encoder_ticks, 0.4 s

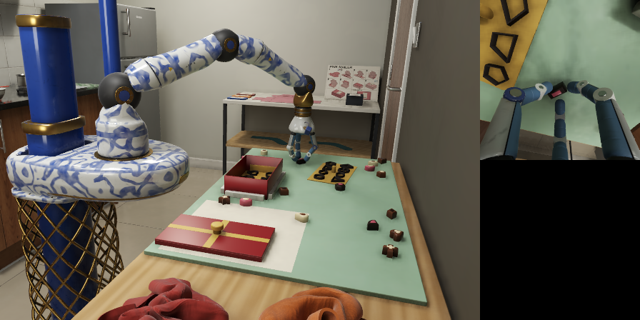R joints -45 61 -3 58 3 60 -129, 506 423 38, 1 1 -100, -99 15 -1, 28, tips 0 -22 147, 19 11 147, -19 11 147. Torso joints 507. Base. Camera 672 -929 424, -27 92 -29, 96 28 2
1536,2746,2012,2710,2085,2731,577,28,0,-22,147,19,11,147,-19,11,147,507,0,0,2048

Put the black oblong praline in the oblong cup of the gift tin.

1536,2753,2013,2713,2084,2720,578,29,0,-23,147,20,11,147,-20,11,147,507,0,0,2048
